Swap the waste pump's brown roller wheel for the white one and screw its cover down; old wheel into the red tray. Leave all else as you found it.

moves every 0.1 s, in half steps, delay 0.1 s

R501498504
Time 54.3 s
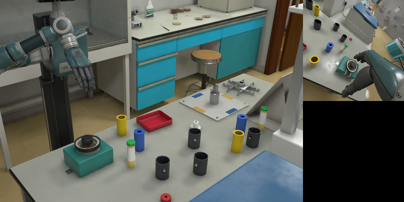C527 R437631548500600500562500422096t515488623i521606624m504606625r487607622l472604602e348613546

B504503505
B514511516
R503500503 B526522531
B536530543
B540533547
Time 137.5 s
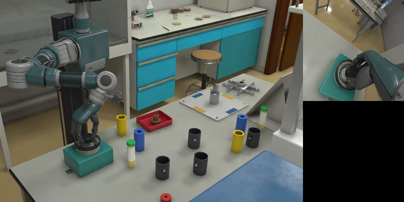C527 R442670512500600499412499452032t516523624i522569625m504569625r487563622l472565609e384613538

R496502501502606499500e561452506
R496502501502610499500e552470505
R497502503501610497500e540484503
R497502503501608497500
R497502503499608498500
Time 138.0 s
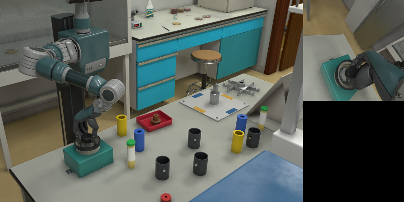C527 R442670512500600500410500544032t516523624i522569625m504569625r487563622l472565609e396606539

R497502503499610498500e490518496
R498502505501610497500
R498502505501610497500t502532489i498481494
R500502504501610497500
R500502504499610498500e424512504
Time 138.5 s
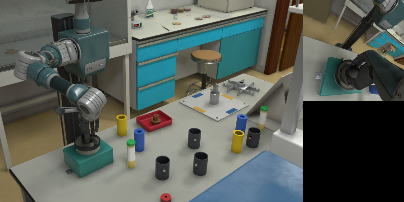C527 R441670513499600501487499599032t515523624i520569625m504569625r487563622l472565609e387610538

R500502504499602498500
R501502504499590498500e418524511
R501500502499560496500
R501500502499528496500
hold
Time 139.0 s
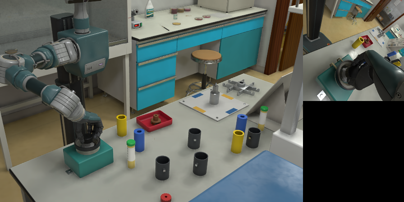C527 R442670513500600501549499587032t515523624i520569625m504569625r487563622l472565609e371614540

hold
R500500500497496499500t502529491i500483495m501489496
R500500500498492501500t501513497i500492498m501495498
R500500500500490500500t499500500i499500500m500500501
R498500501500488500500t499499500i499501500m500501500r500501500l500501500
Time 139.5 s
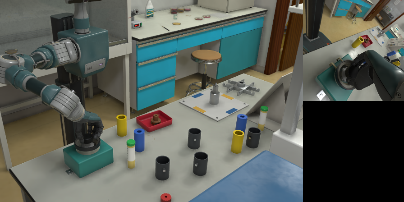C527 R442670513500600501546499589034t516522624i520571625m504570626r487563622l472565609e372614540

R498500501498488501500t499498500i500501500m500501500r500502500l500502500
R500500500498482501500t499498500i500501500m500502500r500503500l500503500
R500500500500460500500t499496500i500502500m500503500r500505500l500505500
R499500503500434500500t499492500i500508500m500509499r500511500l500513500
R501498504498412501500i501509500m500509499r500512500l501513500
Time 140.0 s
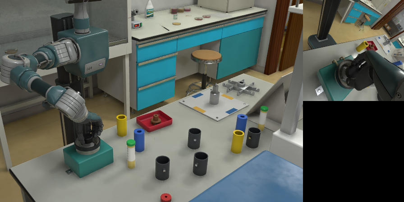C527 R441670512500600500509500600048t515515624i520578626m504578625r487572622l472576610e380613538

R501498504498400501500t500496500i501505500m500505500r500511500l500510500e576486496
R501498504498394501500i501500500
R501496502500392500500i500498500m500499500e556484501
R501496502501392502500t500501500e543474506
R501498502499392503500
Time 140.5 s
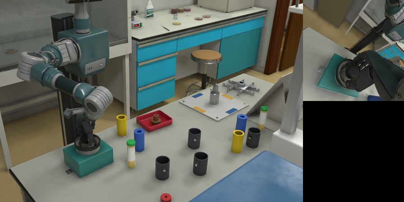C527 R442670512500600501430500572052t515513624i521580626m504581625r487580622l472582610e395608538

R501498504498392501500
R501498504500394500500e491480506
R501498504500394500500
R501496504498394501500
R501498504498394501500
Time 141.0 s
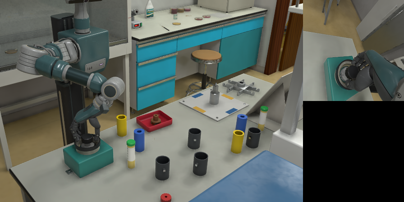C527 R442670512500600500402500483051t515514624i521580626m504580625r487580622l472582610e391603540

R500498504500394500500e440492506
R500498504500394500500
R500498506500394500500
R500500506500394500500e403548510
R500498506498394501500e398568514
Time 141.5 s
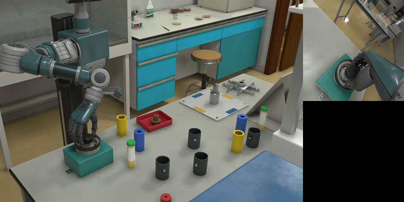C527 R443670512500600501459501409051t515514624i521580626m504580625r487580622l472582610e371606542

R499498503498394501500
R499498503500392500500
R498498505500392500500
R498496505499396498500
R499498503499402498500
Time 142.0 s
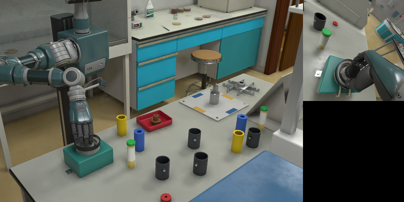C527 R442670513499600500552500414051t515514624i521580626m504580625r487580622l472582610e348622549

R498498501499416498500
R500498500499450498500
hold
R499498503502496499500
hold
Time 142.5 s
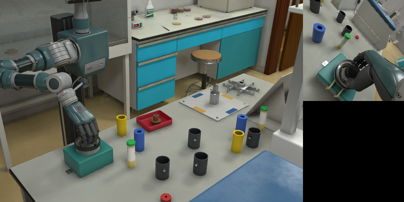C527 R442669513500600500581500442051t515514624i521580626m504580625r487580622l472582610e344625552

hold
Rt500503500i500497500m500497500r500497500l500499500
Rt500508500i500491500m500492500r500492500l500493500
Rt500512500i500488500m500488500r500488500l500489500
Rt500511500i500487500m500488500r500488500l500490500
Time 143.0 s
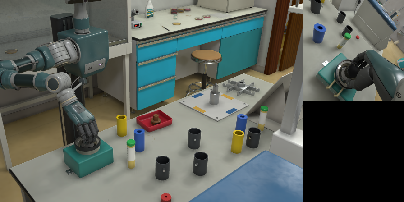C527 R442669513500600500581500442036t515522624i521573626m503572626r487571622l472573610e343626552

R500500504t500506500i500500499m500497500r500488500l500489500
Rt501510498i500493498m501498499r500498500l501497500
Rt502524493i500486496m501495497
Rt503532488i499479494m501490496
R501498504500504500500t503530489
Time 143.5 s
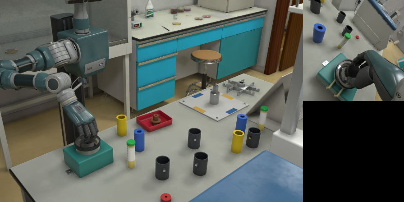C527 R442670513500600500581500442033t515525624i521573626m504573625r487566622l473569610e343626552

R501498504500528500500t503531489i499477494m500488497r500498500l500498500
R501498504501554502500
R501498502501578502500
R503500501501594502500
R503500501500604500500
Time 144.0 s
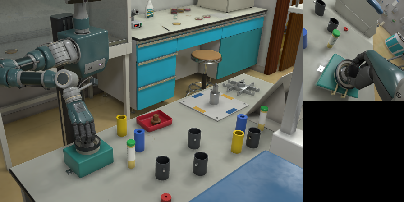C527 R442670513500600500541500409033t515524624i521572626m503572625r487564622l473567610e350622548

R503500501500610500500e588448461
R500500500502612499500
R500500500503614501500
R500500500503614501500e607458477
R499500498503614501500
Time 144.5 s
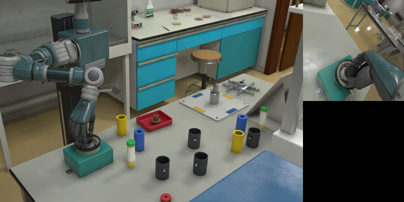C527 R443670512500600500445500416033t514524624i521572626m503571625r487564622l473567610e375610540

R497500499502614499500t505532488i499479494
R497500499502614499500
R498500501502612499500e563496497
R498500501502612499500e553484503
R496500501501614497500e543482505
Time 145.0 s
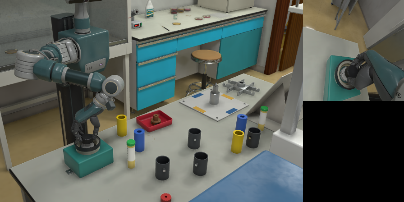C527 R442670512499600500400499502033t514523624i521571625m503571625r487564622l473567610e393607539

R496500501501614497500
R496500501500614496500e509510496
R496500501500614496500
R496500501499614496500
R496500501499614496500t506533488
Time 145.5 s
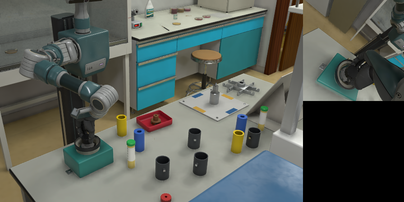C527 R442670512499600500449499586033t514523624i521571625m503571625r487564622l473567610e394609538

R497500503500614496500e434510502
R497500503500614496500
R497500503499606498500
R497498503499592498500e414528510
R499498503499560496500
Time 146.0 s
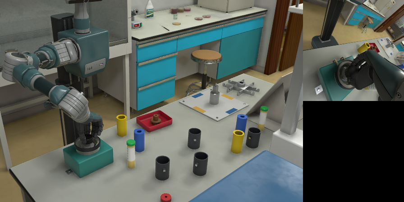C527 R442670513499600501539500592033t514523624i521571625m503571625r487564622l473567610e375612539

R497498503499528496500
R499498503
hold
R500498504500500500500
Rt507533488
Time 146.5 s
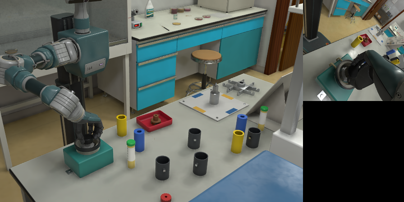C527 R442670513499600501550499587033t514523624i521571625m503571625r487564622l473567610e371614540

hold
hold
Rt506531489i499481495m501490497
R497498503497496499500t503516496i500491498m501495499
R496498501497492497500t499500500i501500500m500501500
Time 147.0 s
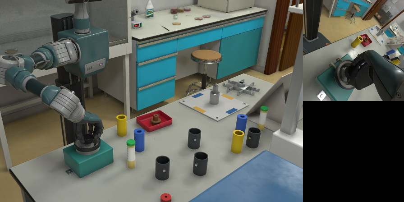C527 R442670513499600501548500588034t515523624i521572626m503571625r487564622l473567610e372614540

R496498501497490499500t500499500i500501500r500501500l500501500
R496498501499490498500t500499500i500501500m500502500r500502500l500502500
R498500501499488498500t501499500i500502500m500502500r500503500l500503500
R501500502499484498500t501498500i500503500m500503500r500504500l500504500
R501498502497460499500t501491500i500508500m500508500r500512500l500513500
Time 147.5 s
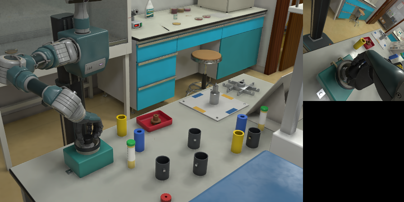C527 R441670513500600500539500592040t515520624i521575626m503575626r487567622l473570610e374614539

R501498502498434501500t500493500i500506500m501506500r500512500
R503498501500412500500i500503500m501503500r500510500l500509499
R503498501500400500500t500499500i500499500
R501498502500394500500e572486497
R501498502498392501500
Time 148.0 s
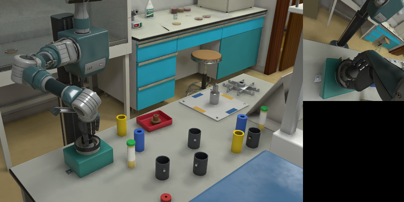C527 R442670512501600501454500589052t515513624i521580626m504580626r487581622l473582609e391612538

R501496502498392501500e543474505
R501498504498392501500e526470507
R501498504499392503500
R501498504499394503500
R501498502500394500500e478482504
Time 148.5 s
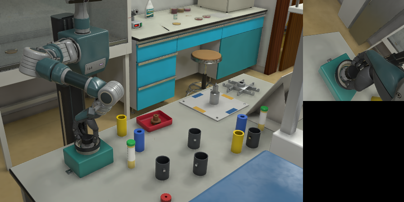C527 R442670512500600500402500521052t515513624i521580626m504580626r487581622l473582609e395605539

R501498504500394500500
R500498504500394500500
R500500504500394500500
R500500504500394500500e430500508
R502498506498394501500
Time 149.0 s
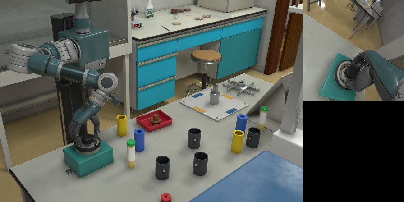C527 R442670512500600500434500425052t515513624i521580626m504580626r487581622l473582609e381603541

R502498506498392501500e403546510
R500500506500394500500e394572514
R497500503500394500500
R497498503500394500500
R498498505500394500500
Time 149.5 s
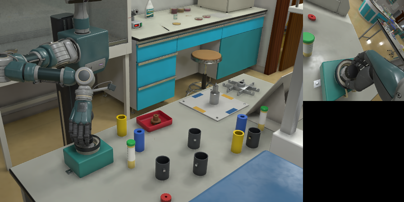C527 R442670513499600501516501401052t515513624i521580626m504580626r487581622l473582609e356617545

R499498503499396498500
R499498503499402498500
R498498501499416498500
R498498501499448498500
hold
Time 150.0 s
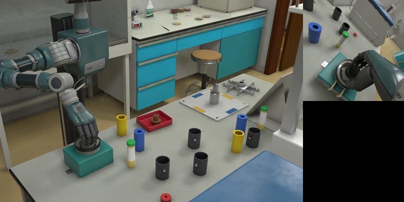C527 R442670513500600499580500440052t515513624i521580626m504580626r487581622l473582609e344625552

hold
hold
Rt500506500i500494500m500494500r500494500l500493500
Rt500512500i500488500m500488500r500489500l500488500
Rt500512500i500487500m500487500r500488500l500487500
Rt500511500i500493500m500487500r500487500l500488500
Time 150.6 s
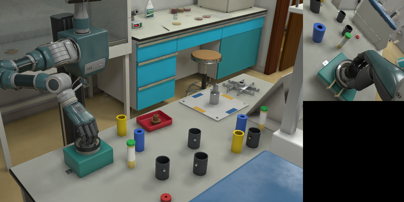C527 R442670513500600500581500441037t515521625i521573626m504573626r487573622l473573609e343626552

R500500504t501506498i500494498m500497498r500494500l500496500
Rt502523493i499487496m501495497
Rt504537485i499479493m501491495
Rt504540483i499476492m501488495
R500498504500512500500i499474492m500486496r500499500l500499500
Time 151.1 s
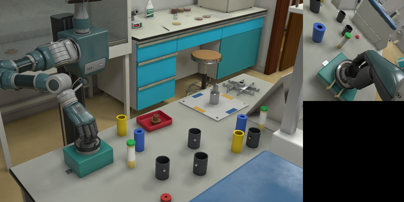C527 R442670513500600500581499441032t516524624i521572626m504571625r487565622l472567609e343626552

R501498504501536502500m500486496l500498500
R501498502501564502500t504538484m501485495
R503500501503588501500i499473491
R503500501502600499500
R502500499500604500500e573456462
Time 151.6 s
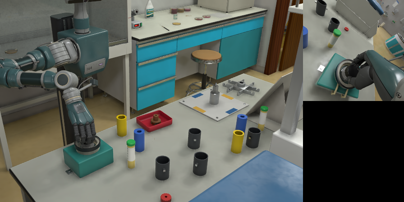C527 R442670513500600500542500409032t515525624i521571626m504571626r487564622l472565609e351621547

R500500500501604502500
R500500500503606501500
R500500500503606501500e601458473
R499500498503604501500
R497498499502604499500e589474486
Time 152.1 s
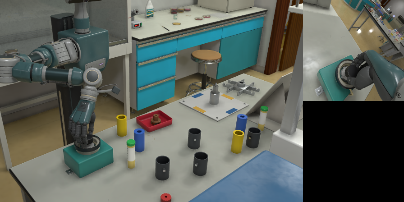C527 R443671512500600499444500417032t514524624i521571626m504571625r487564622l472565609e375610540

R497500499502606499500
R496500500502606499500e571490494
R496500501502606499500e562484499
R496500501502606499500t507540483i499475492m500486495
R496498501502606499500e543498500
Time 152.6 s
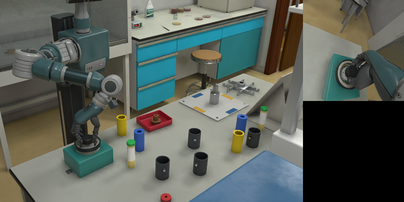C527 R442671512499600499401499488032t513524624i521570625m504571625r487564622l472565609e393607539

R496500501501604497500e529498502
R494500502500604496500
R495498504500602496500
R497498503501594497500
R497498503501580497500
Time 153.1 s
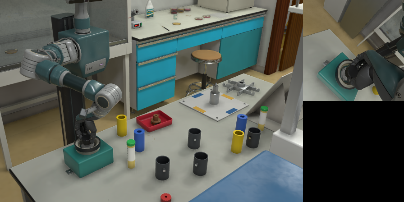C527 R442671512499600500430500572032t513524624i521570626m503571625r487564622l472565609e395609538

R497498503501566497500
R497498503500558496500
R498498505499556496500t510540483
R500498504499556496500
R500498504499554498500
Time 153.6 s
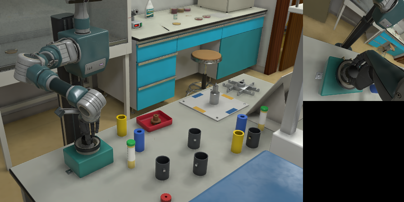C527 R441671512499600500484500599031t510524624i522570626m503571625r487564622l472565609e388612538

R500498504501554497500
R500498504499556496500t514540483
R501498504499556496500
R503498503499556496500t522540483i497478492
R501498504500498500500t526540483m500484495
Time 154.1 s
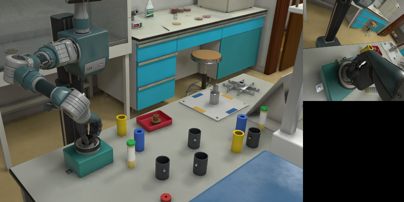C527 R441671513499600501525499597029t500525622i523567625m504572625r487564622l472565609e377614539

Rt529540483r501495498
hold
hold
hold
R501498504499494498500t523540485i498481494m500487496r500499500
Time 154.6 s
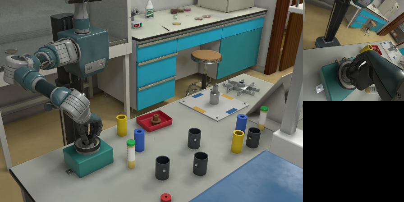C527 R441671512498600501518500598030t503524623i523567625m504571625r488562621l472565609e380613538

R501498504499486498500t513518497i498491498m500494499
R501498504499480498500t499500500i499500500m501500500r500501500
R500496504499482498500t498499500i499501500m500501500l500501500
R499486503499488498500t498499499i500501500m500502500r500503500l500502500
R499470503t499500499i500502500m500502500r500503500l500503500
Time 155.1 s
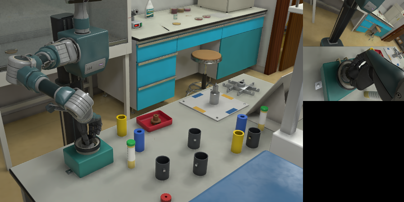C527 R441671512499600500503500600035t504521624i523569626m504572626r488562621l472566609e383613538

R500448504t499498499i500503500m500504500r500504500l500505500
R500432504499500498500t505491500i499509499m500509499r500512500l500513500
R500430504t508488501i499514499m500513499r500519500l500517500
R501432502t509486501i499517500m500515499r500516501l500518500e507472508
R499448503t506491501i499510500m500509500r500514500
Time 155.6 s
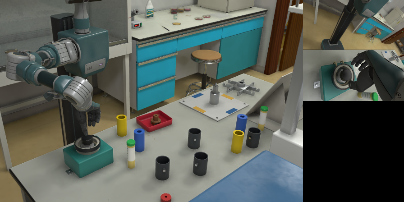C527 R441655512500600500502500600062t511509624i522585625m504587625r488582622l472586609e383607539

R500464504499500498500t504495500m500503500r500508500
R499482503t502498500m500498500l501502500
R499492503m500498500
hold
hold
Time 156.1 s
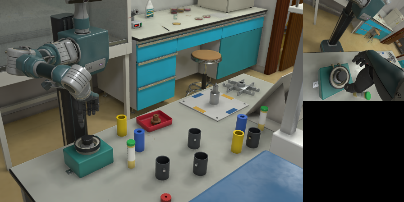C527 R441650512501600500502500600071t514504624i521589625m504589625r488589622l473590609e383606540

hold
hold
hold
hold
hold
